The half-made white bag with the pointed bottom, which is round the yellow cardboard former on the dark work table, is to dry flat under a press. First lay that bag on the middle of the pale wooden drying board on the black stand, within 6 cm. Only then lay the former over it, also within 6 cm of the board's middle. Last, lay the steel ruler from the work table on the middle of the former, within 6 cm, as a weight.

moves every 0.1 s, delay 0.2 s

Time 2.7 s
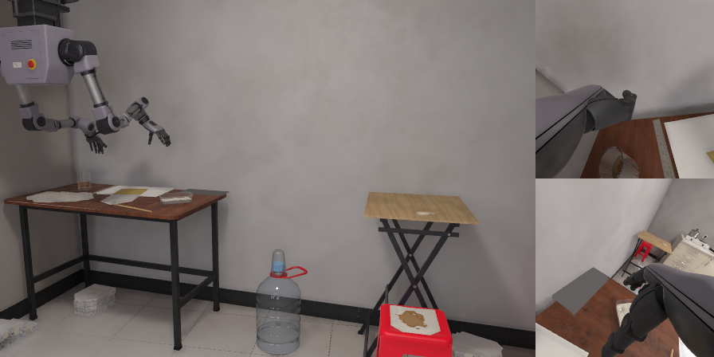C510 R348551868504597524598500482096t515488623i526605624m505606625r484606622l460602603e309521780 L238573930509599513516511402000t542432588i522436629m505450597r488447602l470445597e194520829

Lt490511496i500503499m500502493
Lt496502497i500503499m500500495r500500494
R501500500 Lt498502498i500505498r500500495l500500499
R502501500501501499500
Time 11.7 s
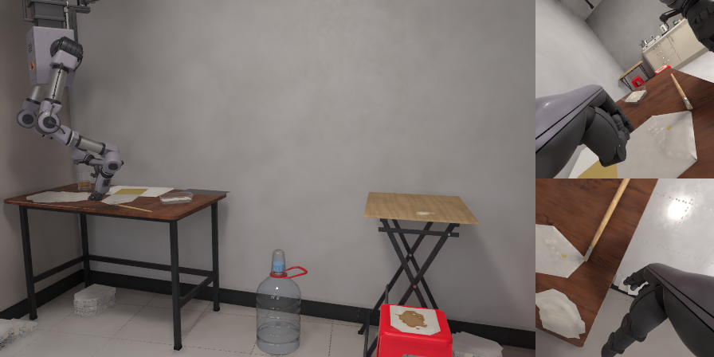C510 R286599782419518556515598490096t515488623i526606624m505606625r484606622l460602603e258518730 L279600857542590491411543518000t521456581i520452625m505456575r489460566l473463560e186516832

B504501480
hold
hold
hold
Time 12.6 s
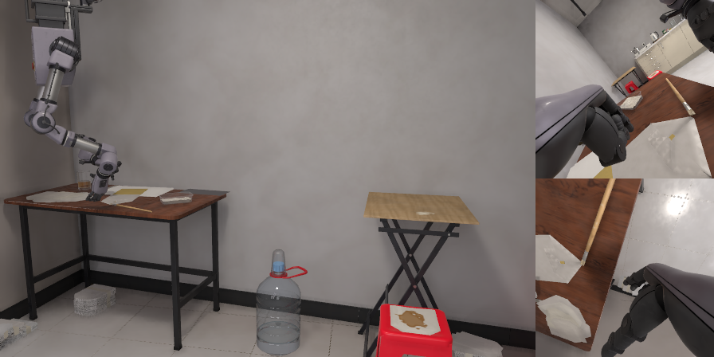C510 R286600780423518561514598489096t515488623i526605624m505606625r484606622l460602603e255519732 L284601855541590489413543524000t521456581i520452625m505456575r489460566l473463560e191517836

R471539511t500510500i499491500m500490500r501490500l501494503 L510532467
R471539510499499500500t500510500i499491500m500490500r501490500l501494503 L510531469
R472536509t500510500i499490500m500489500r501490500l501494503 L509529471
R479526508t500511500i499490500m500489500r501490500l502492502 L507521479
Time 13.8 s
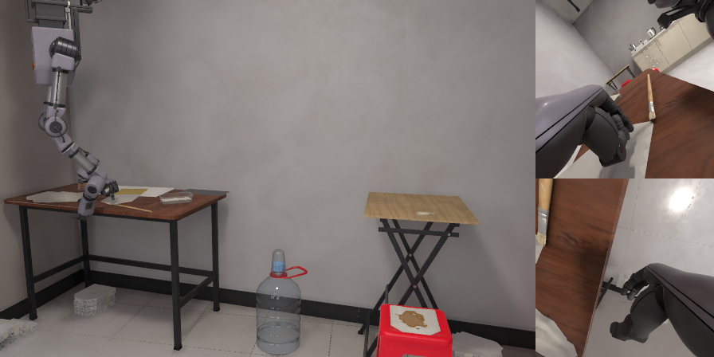C510 R265627787422517560514598489048t515515624i523578626m505578625r486577622l465582609e259523749 L291624832541591490412542522000t521456581i520452625m505456575r489460566l473463560e209521834

Rt500496501i500499500m500498500l500499500 L500501501
Ri500502500 L500502500
L500503500
Rt500499500 L500503500
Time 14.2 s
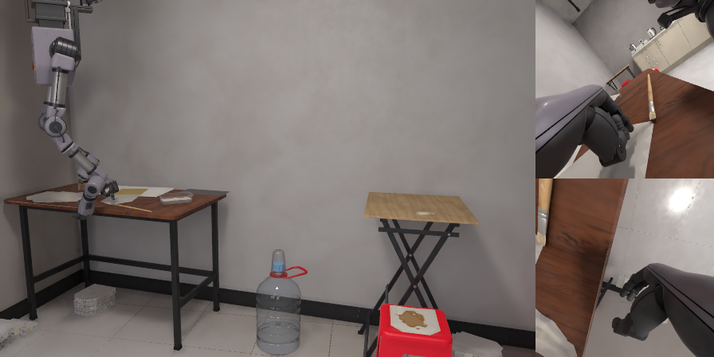C510 R265627787422517560514598489043t515519624i523576625m505577625r487577622l465578610e259523749 L291624832541591490412542522000t521456581i520452625m505456575r489460566l473463560e210522834

L500504500
L500504500
L500503500
L500503500
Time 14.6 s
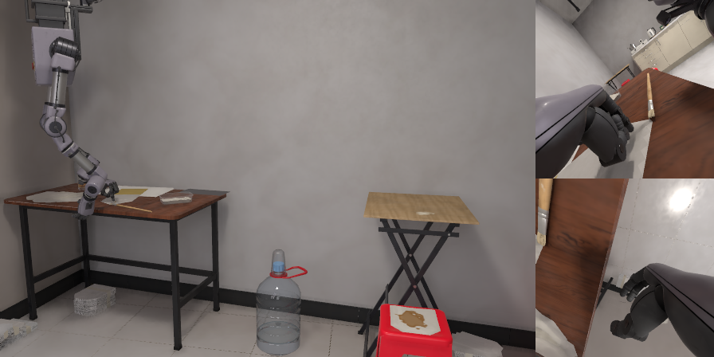C510 R265627787422517560514598489044t515517625i523576625m505576625r487577622l466577610e259523749 L291626832541591490412542522000t521456581i520452625m505456575r489460566l473463560e211522836

L500504500
L500503500
L500503500
L499504500
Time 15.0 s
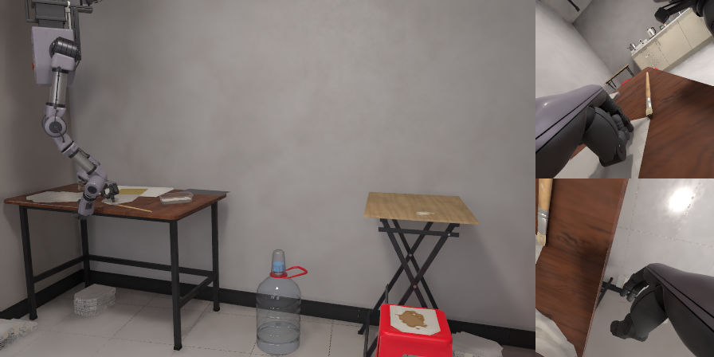C510 R265627787422517560514598489044t515517625i523576625m505576625r487577622l466577610e259523749 L291627832541591490412542522000t521456581i520452625m505456575r489460566l473463560e213523837

L500503500
L500503500
L500500500
hold
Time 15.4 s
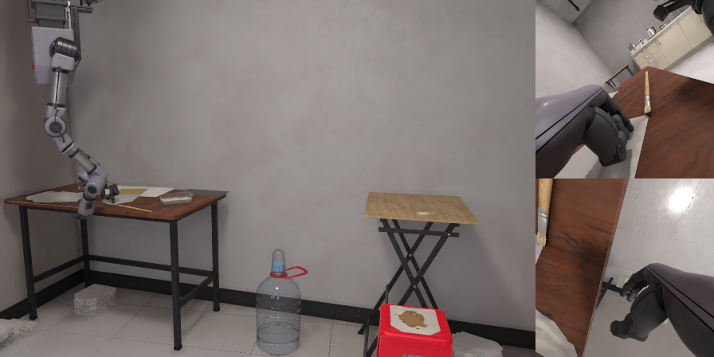C510 R265627787422517560514598489044t515517625i523576625m505576625r487577622l466577610e259523749 L291628832541591490412542522000t521456581i520453625m505456575r489460566l473463560e214523839

Li500501500
L500500500
hold
hold
L496500500
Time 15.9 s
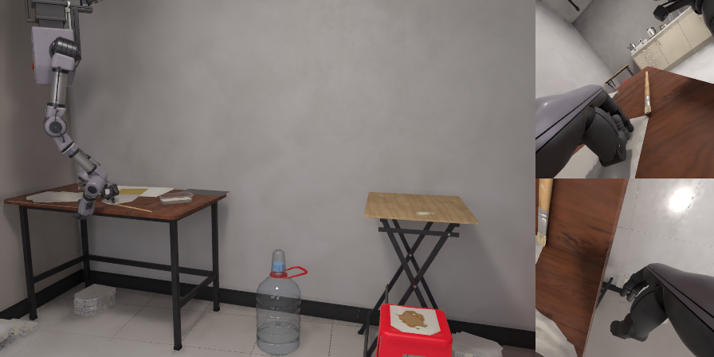C510 R265627787422517560514598489044t515517625i523576625m505576625r487577622l466577610e259523749 L291628832541591490412542522000t521456581i520453625m505456575r489460566l473463560e214523838

L486501501
L477501502
L474501502
L474501502
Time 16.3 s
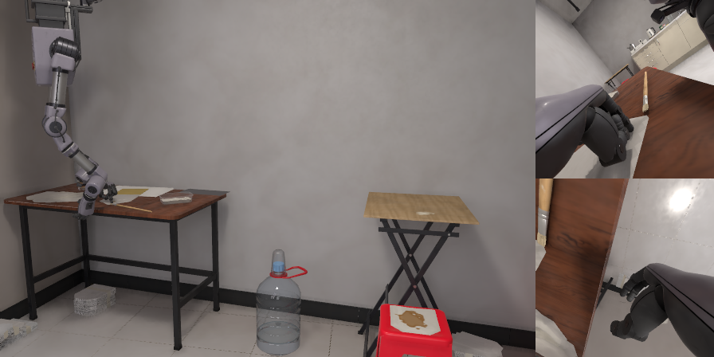C510 R265627787422517560514598489044t515517625i523576625m505576625r487577622l466577610e259523749 L285628833541591490412542522000t521456581i520452625m505456575r489460566l473463560e209522838

L474501503i500502499
L474501503
L474501501i500503499
L475501497
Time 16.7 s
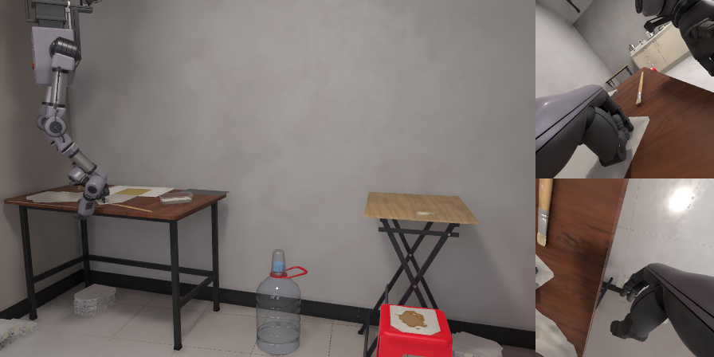C510 R265627787422517560514598489044t515517625i523576625m505576625r487577622l466577610e259523749 L274628834541591490412542522000t521456581i520452625m505456575r489460566l473463560e202521839

L479501489i500502500
L482501482i500503499
L487501478
L490501476
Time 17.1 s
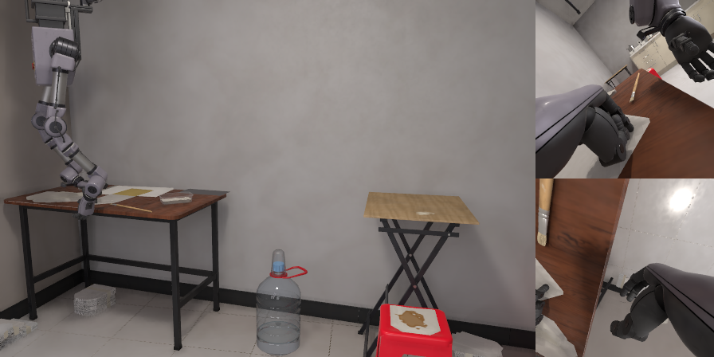C510 R265627787422517560514598489044t515517625i523576625m505576625r487577622l466577610e259523749 L265628830541591490412542522000t521456581i520453624m505456575r489460566l473463560e197519837

L492501475
L493501473
L493501473
L493501474
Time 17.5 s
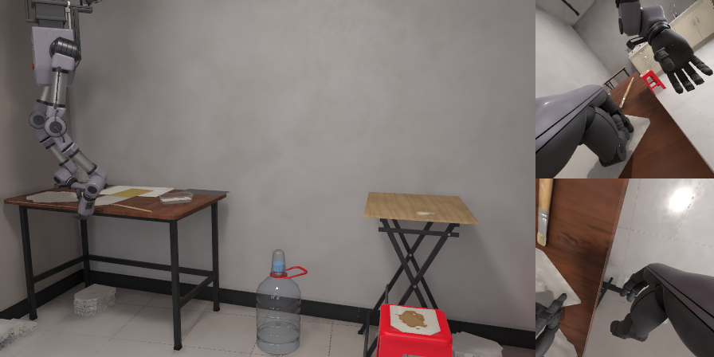C510 R265627787422517560514598489044t515517625i523576625m505576625r487577622l466577610e259523749 L262628819541591490412542522000t521456581i520454624m505456575r489460566l473463560e196518833

L493501476
L494501479i500501500
L495500483i500501500
L497501489i500499500
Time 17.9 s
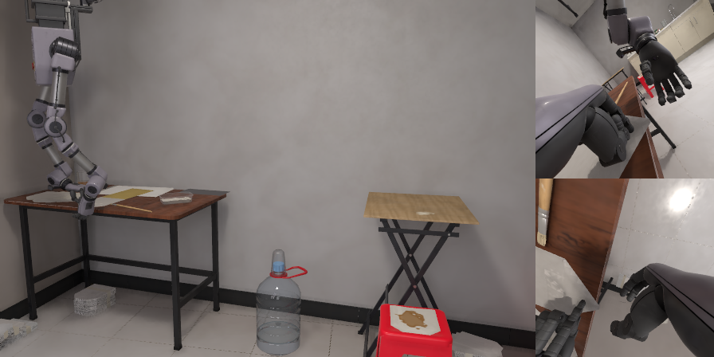C510 R265627787422517560514598489044t515517625i523576625m505576625r487577622l466577610e259523749 L259628809541591490412542522000t521456581i520454624m505456575r489460566l473463560e197517829

L499501495
Li500501500
Li500501500
Li500501500
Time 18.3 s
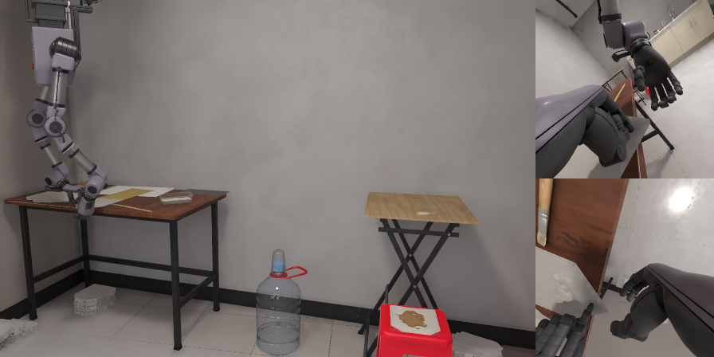C510 R265627787422517560514598489044t515517625i523576625m505576625r487577622l466577610e259523749 L258628807541591490412542522000t521456581i520454624m505456575r489460566l473463560e197517828

R498501502t500503500i500498500m500497500r500497500l500498500 L502496503i500499500
R492505508t500507500i499494500m500494500r501493500l501495500 L505482512499500500500
R487508514t500510500i499491500m500491500r501491500l502492500 L508471523
R486508518t500510500i499490500m500490500r500495500l502490500 L509472536
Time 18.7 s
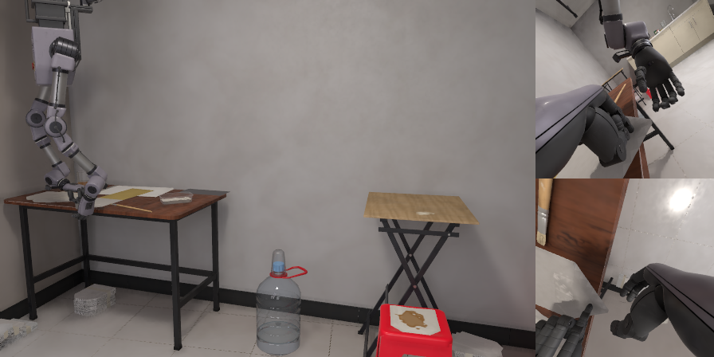C510 R263628788422517560514599489039t515520625i523574625m505573625r487573622l466575610e259523750 L259625809541591489412542522000t521456580i520455624m505456575r489460566l473463560e193515826

R488506519t500504500i500496500m500495500r500495500l501496500 L511479543
R491503517i500498500m500499500r500496500l501496500 L511486546
R493501511t500507498i500497499m500498499 L509491545
R496500508t500501500i500499500m500499500 L507494535
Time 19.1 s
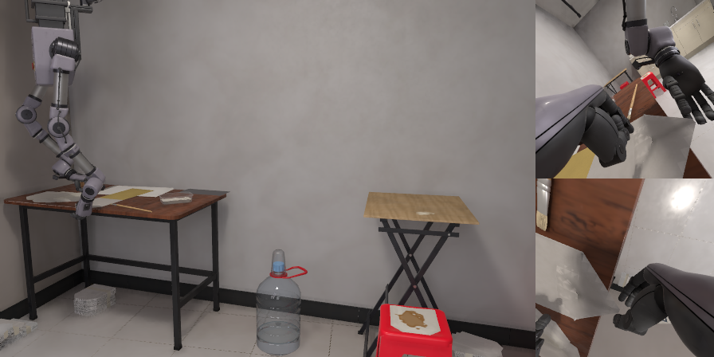C510 R258631796422517560514599490023t515528625i522566625m505565625r488565622l468567610e260523757 L263615826541591489412542522000t521456580i520455624m505456575r489460566l473463560e185512826

R498500505t500502499r500499500 L505497521
R499500502t501509497i500496499m500498499 L502499508
Rt500499500i500499500m500499500
Rt500503500i500498500m500499500 L500500500
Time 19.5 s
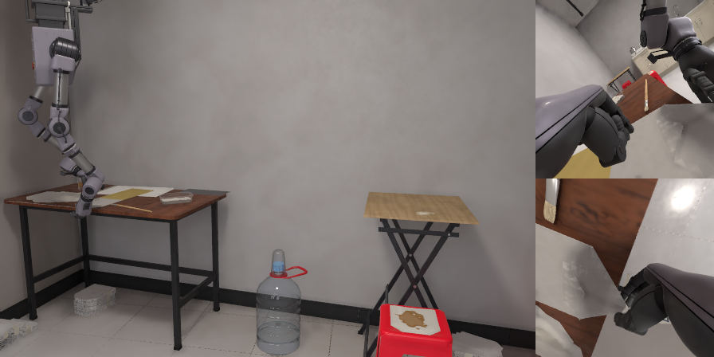C510 R257631798422517560514598489015t516533623i522563625m505564625r488564622l468565610e259523758 L265614837541591489412542522000t521456580i520455624m505456575r489460566l473463560e184513832

Rt500508498i500496499m500498499
Rt500497501i500500501m500499500r500498500l501497500
Rt499497502i500499501m500497501r500495500l501494500
Rt499498502i500498501m500497501r500495500l501494500
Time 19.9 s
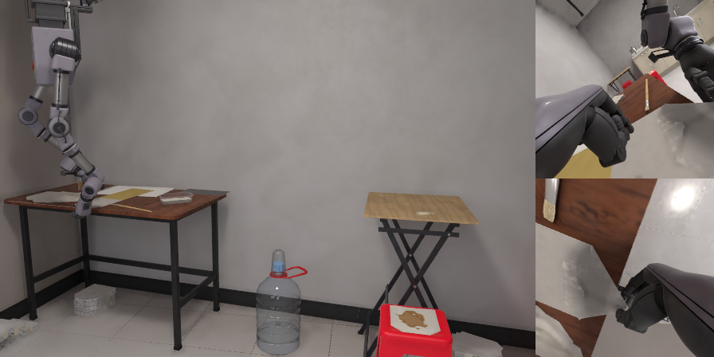C510 R256631799422517560514598489008t516538622i522560624m505562624r488563622l468564610e259523758 L265614837541591489412542522000t521456580i520455624m505456575r489460566l473463560e184513832

Ri500495500m500496501r500494500l501494500
Rt500505500i499494500m500495500r500494500l501494500
Rt500504500i499494500m500494500r501494500l501494500
Rt500504500i499494500m500494500r500495500
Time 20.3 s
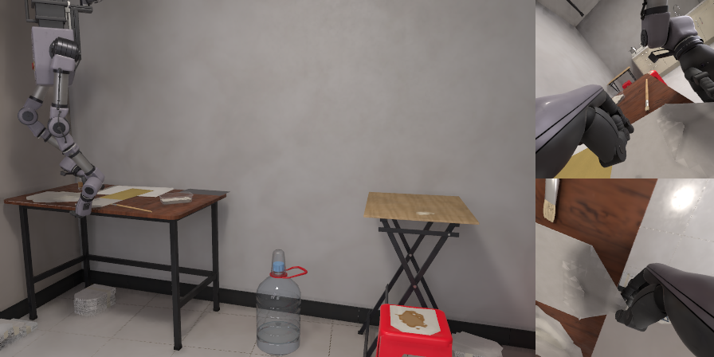C510 R256631799422517560514598489005t515537624i521557626m505557626r488556622l470556610e259523758 L265614837541591489412542522000t521456580i520455624m505456575r489460566l473463560e184513832

Rt500505500i499494499m500494500r500495500l501496500
Rt500505500i499493498m500494499r500495500l501496500
Rt500507499m500494499
Rt501509497m500496498
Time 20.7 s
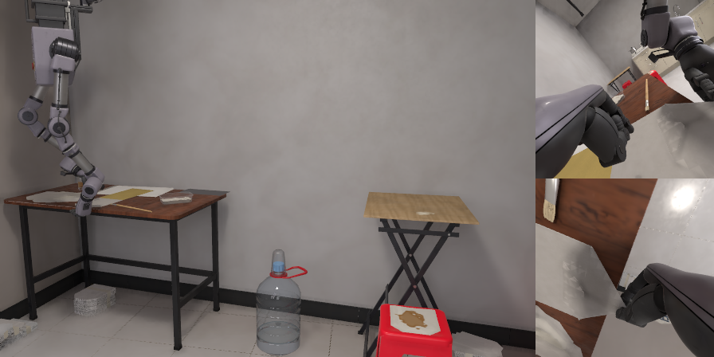C510 R257631799422517560514598489000t515538626i521552626m505552627r489549622l471550610e259523758 L265614837541591489412542522000t521456580i520455624m505456575r489460566l473463560e184513832

Rt502515495i499491497m500495497
Rt502520493i499488496m500493496
Rt502519493
hold
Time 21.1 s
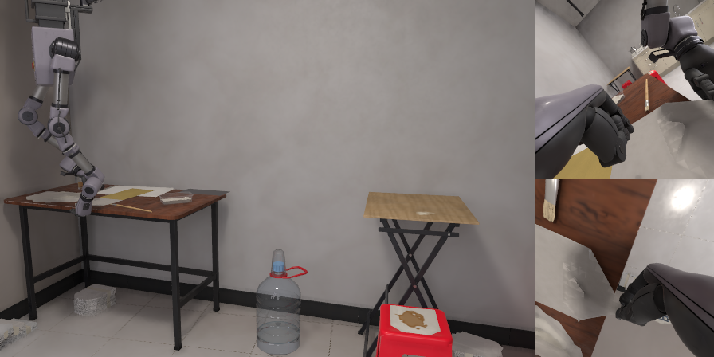C510 R257631799422517560514598489000t515538625i521551626m505551627r489547622l472549610e259523758 L265614837541591489412542522000t521456580i520455624m505456575r489460566l473463560e184513832

hold
R497500491500499500500 L502501508
R494500482 L504502516
R492499478 L505502518
R492499477 L505503518
R492499478 L505503518
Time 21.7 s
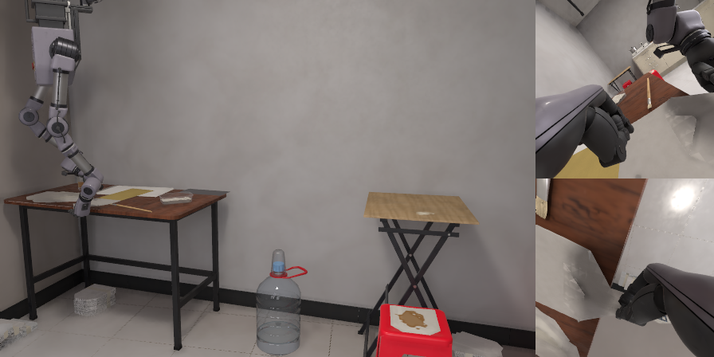C510 R255631794421517559514598489000t515538625i521551626m505551627r489547622l472549610e257523754 L266614841541590489412543522000t521456580i520455624m505456575r489460566l473463560e185514836

R493500479 L505502519
R492500479 L504502518
R493499480 L504502516
R496499487 L503501511
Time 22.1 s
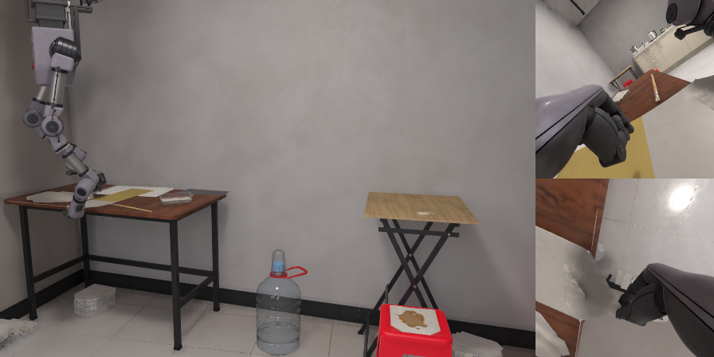C510 R252630784421517559514598489000t515538625i521551626m505551627r489547622l472549610e254522748 L268615849541590489412543522000t521456580i520455624m505456575r489460566l473463560e186516842

hold
hold
R500500500
hold
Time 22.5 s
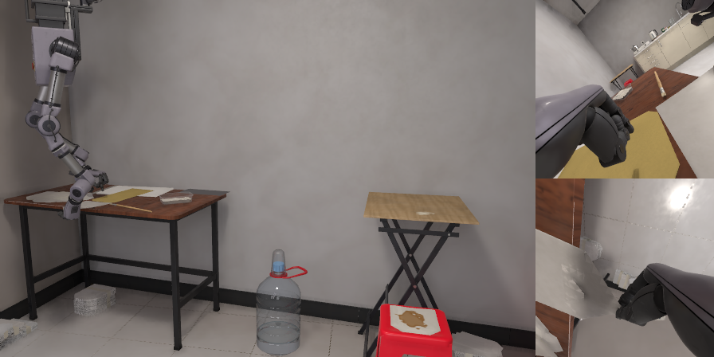C510 R250630780421517559514598490000t515538625i521551626m505551627r489547622l472549610e254521746 L269615853541590489412543522000t521456580i520455624m505456575r489460566l473463560e187517844

hold
R493487480 L500493500
R487473460 L500485500
R486463454 L499483498
R494456464 L501483502501500500500
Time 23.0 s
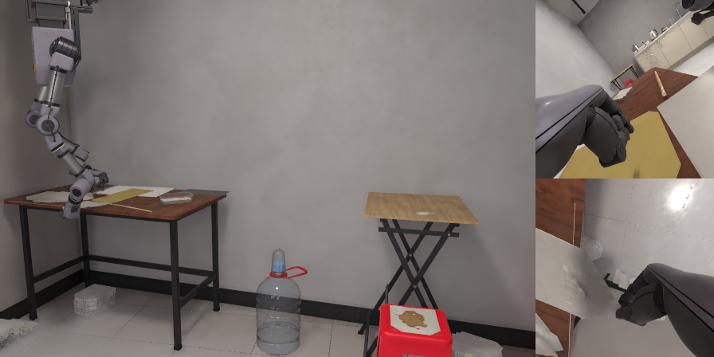C510 R249626774421518559514598489000t515538625i521551626m505551627r489547622l472549610e246518738 L270613854541590489412543522000t521456580i520455624m505456575r489460566l473463560e185516843

R503450476 L503485508502501500500
R509446482 L502487510502501501500
R520449490501502501500 L503490512504502502500
R531454497501504501500 L503491514506504502500
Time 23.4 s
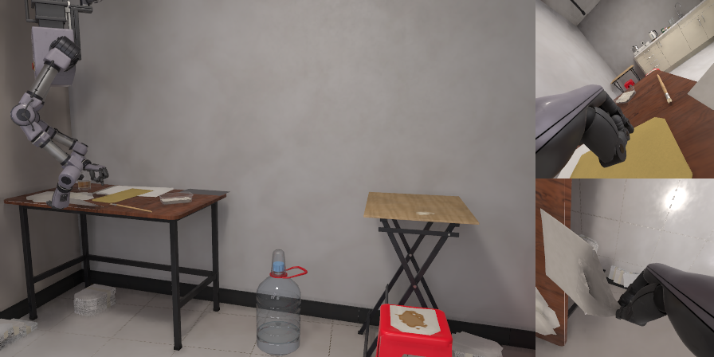C510 R247606760421518559515598489000t514538625i521551626m505551627r489547622l472549610e233505719 L270606855540591490412542524000t521456580i520455624m505456575r489460566l473463560e181513841

R543464505502507501500 L504492515506504502500
R549476512502509501500 L504493515506503502500
R553481515502510501500 L504493516506503502500
R553483516501510501500 L504494517506503502500
